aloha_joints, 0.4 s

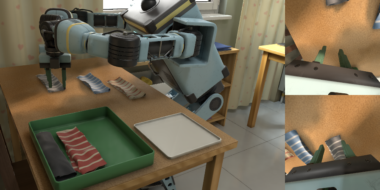R joints 126 8 -84 73 90 -96 -24, 570 -2 91, -1 0 -100, 100 0 -1, 56. L joints 128 27 -89 86 93 -93 -42, 578 132 89, 0 1 -100, -98 19 0, 40. Torso joints 284. Base. Camera 677 1204 506, -36 -84 -40, -93 38 5
[2.238, 0.474, -1.548, 1.499, 1.617, -1.629, -0.739, 0.37, 2.193, 0.138, -1.472, 1.279, 1.570, -1.674, -0.425, 0.51, 0.284, 0.000, 0.000, 0.000]

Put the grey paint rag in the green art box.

[2.228, 0.425, -1.538, 1.500, 1.608, -1.632, -0.884, 0.37, 2.177, 0.246, -1.457, 1.370, 1.564, -1.679, -0.721, 0.51, 0.284, 0.000, 0.000, 0.000]
